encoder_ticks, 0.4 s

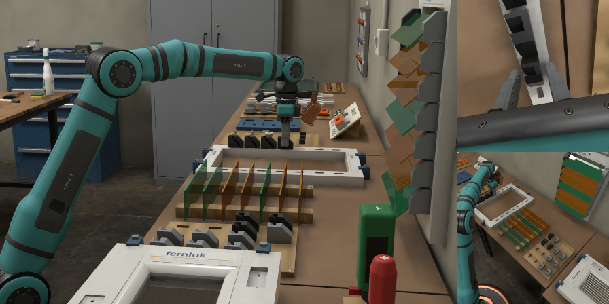R joints -24 24 74 0 82 41, 828 340 56, 0 0 -100, 30 95 0, 38. Base. Camera 393 -1343 483, 14 96 -26, 99 -15 -1
1776,2324,2884,2050,2979,2517,38,0,0,2048

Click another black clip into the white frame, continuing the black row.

1776,2324,2874,2049,2991,2517,38,0,0,2048
